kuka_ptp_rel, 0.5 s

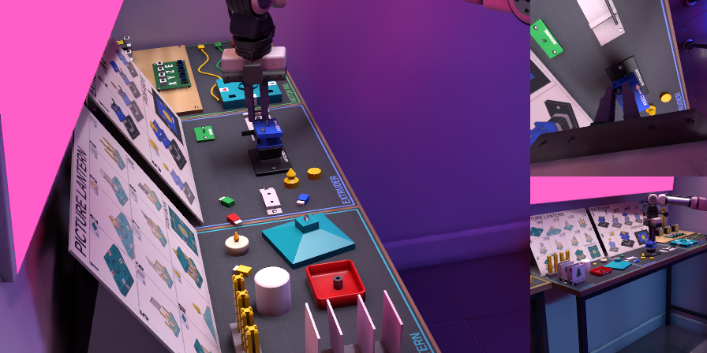R joints 48 87 -84 102 88 -97 145, 746 25 88, 0 0 -100, -100 1 0, 13. Torso joints 587. Camera 614 1486 763, 8 -87 -48, -100 -5 -7

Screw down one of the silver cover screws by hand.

PTP_REL {A1 0.14, A2 0.71, A3 -0.29, A4 -0.01, A5 0.74, A6 0.58, A7 -61.59}
SET_torso({t1 -2.1})
